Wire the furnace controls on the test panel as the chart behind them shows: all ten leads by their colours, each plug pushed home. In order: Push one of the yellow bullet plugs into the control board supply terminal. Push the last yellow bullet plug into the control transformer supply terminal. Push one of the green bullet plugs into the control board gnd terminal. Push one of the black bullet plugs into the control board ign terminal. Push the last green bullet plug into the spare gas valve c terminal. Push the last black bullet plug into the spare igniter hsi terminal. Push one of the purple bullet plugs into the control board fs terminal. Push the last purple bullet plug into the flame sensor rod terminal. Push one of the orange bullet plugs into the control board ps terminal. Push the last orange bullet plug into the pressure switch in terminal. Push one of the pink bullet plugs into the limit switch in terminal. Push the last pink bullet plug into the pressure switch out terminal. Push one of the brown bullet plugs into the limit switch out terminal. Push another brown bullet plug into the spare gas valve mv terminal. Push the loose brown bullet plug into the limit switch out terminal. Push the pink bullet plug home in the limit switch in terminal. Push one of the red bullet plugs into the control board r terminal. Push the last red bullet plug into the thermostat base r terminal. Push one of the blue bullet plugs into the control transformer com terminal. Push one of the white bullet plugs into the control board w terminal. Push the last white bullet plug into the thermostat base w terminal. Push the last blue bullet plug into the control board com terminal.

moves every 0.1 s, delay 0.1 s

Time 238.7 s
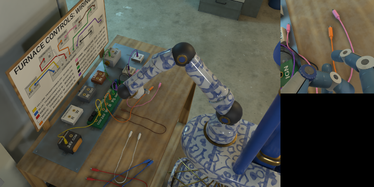C550 R505784492533569564518562424024t500528602i514508647m486507646e544685454

R508513505514529516500e488515503
R508514505513524513500
R508514506511519510500
R507515505507512507500
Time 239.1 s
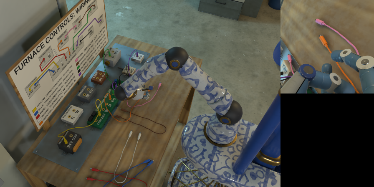C550 R509789494545565561471575441024t500528602i514508647m486507646e538691455

R506514504503505503500
R504508503501501501500
hold
R500500500500500500500
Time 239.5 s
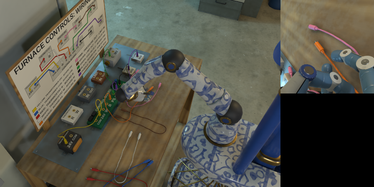C550 R511795496548564560460577450024t500528602i514508647m486507646e536694455

hold
R500500501
R503502509500501500500
R505505518
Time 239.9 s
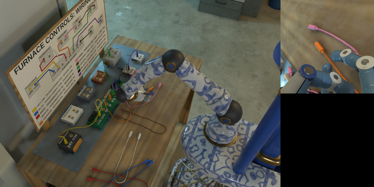C550 R511795496548564560460577450024t500528603i514508647m486507646e536695455

R505511524500502500500
R506515525500502500500
R505516519500502500500
R503513510
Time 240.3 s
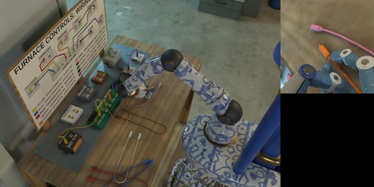C550 R514800506550564558458577451024t500528602i514508647m486507646e536698460

R501507503
Rm500503502
Ri500506502m499506503
Ri500510503m498509504
Ri489501499m509501499
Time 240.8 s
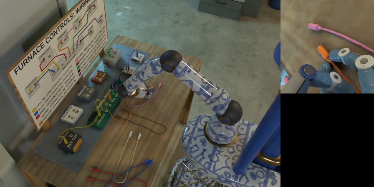C550 R514802507550564558458577452021t500528603i513505646m488504646e535701461

Rt500500499i479494488m521493488
Rt500500498
Rt500500499i487497491m515497491
Ri488500494m514500493
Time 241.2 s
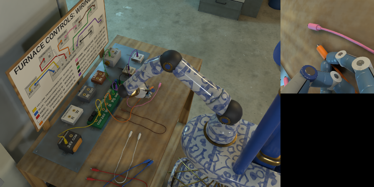C550 R514803508550564558458577451014t500528602i507502644m492502644e535701461

Ri488501494
Rt500500501m513500493
hold
hold
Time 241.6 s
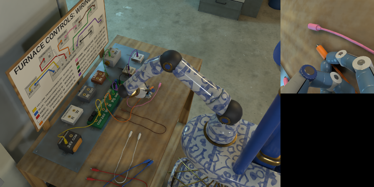C550 R514803508550564558458577452014t500528601i508503644m493502644e535701461

hold
R499493500
R498484500500499501500
R495474499498497505500
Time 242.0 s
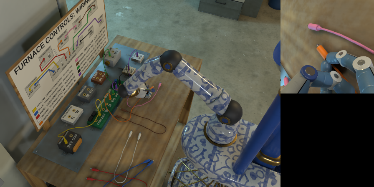C550 R514802508550564558458577451014t500528602i508503644m493503644e535700461

R491469498496496508500
R486470497495496509500
R483475497496496508500
R488486498498497505500
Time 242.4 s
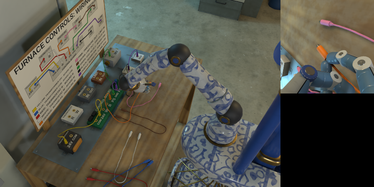C550 R510790507540571557454570446014t500528602i508503644m493503644e542689460

R496495499
hold
hold
Ri490496494m509496494
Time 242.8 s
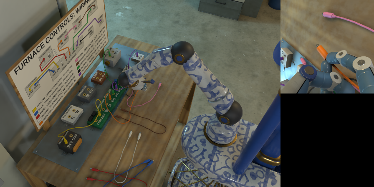C550 R507786506536574557452567443014t500528602i508503644m493503644e545687459

Rt500500499i484492488m515493488
hold
Ri485495490m515496490
Ri485499492m514499493
